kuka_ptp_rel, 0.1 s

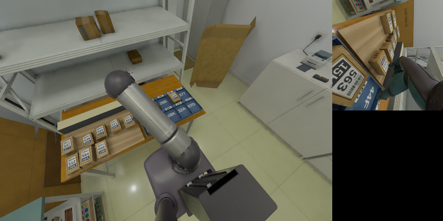R joints -24 57 -29 121 -54 -65 -28, 504 97 863, 62 -1 -78, 2 100 0, 63, tips 15 -6 125, 15 100 126, 7 43 74, -10 40 66, -22 39 60. Torso joints 745. Base. Camera 5 121 1619, 49 -27 -83, -47 -88 0

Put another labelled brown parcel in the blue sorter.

PTP_REL {A1 -2.97, A2 -0.62, A3 1.70, A4 0.29, A5 3.67, A6 2.22, A7 -0.43}
GRIP(63.0)
